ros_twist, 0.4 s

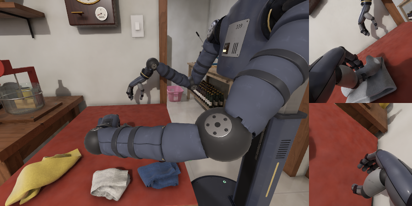R 517 -272 893, 0 -1 -100, 100 -8 0, 42, tips 15 18 124, 21 75 125, 4 75 125, -13 76 122, -28 78 110. L 576 12 840, 6 -61 -79, -8 79 -61, 7, tips 16 -38 123, 21 -60 126, 4 -60 125, -12 -57 122, -28 -58 110. Base. Camera 417 548 1161, -1 -94 -35, -100 2 -3

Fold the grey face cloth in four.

right_twist: {linear: {x: 0.000, y: 0.000, z: 0.000}, angular: {x: 0.00, y: 0.00, z: 0.00}}
right_gripper: {position: 0.042}
right_thumb: {thumb_x: 0.000, thumb_y: 0.000, thumb_z: 0.000}
right_index: {index_x: 0.000, index_y: 0.000, index_z: 0.000}
right_middle: {middle_x: 0.000, middle_y: 0.000, middle_z: 0.000}
right_ring: {ring_x: 0.000, ring_y: 0.000, ring_z: 0.000}
right_little: {little_x: 0.000, little_y: 0.000, little_z: 0.000}
left_twist: {linear: {x: 0.001, y: -0.016, z: 0.011}, angular: {x: 0.00, y: 0.00, z: 0.00}}
left_gripper: {position: 0.029}
left_thumb: {thumb_x: -0.002, thumb_y: 0.028, thumb_z: 0.001}
left_index: {index_x: 0.000, index_y: -0.022, index_z: 0.000}
left_middle: {middle_x: 0.000, middle_y: -0.020, middle_z: 0.001}
left_ring: {ring_x: 0.000, ring_y: -0.020, ring_z: 0.000}
left_little: {little_x: 0.003, little_y: -0.025, little_z: 0.000}
cmd_vel: {linear: {x: 0.000, y: 0.000}, angular: {z: 0.000}}
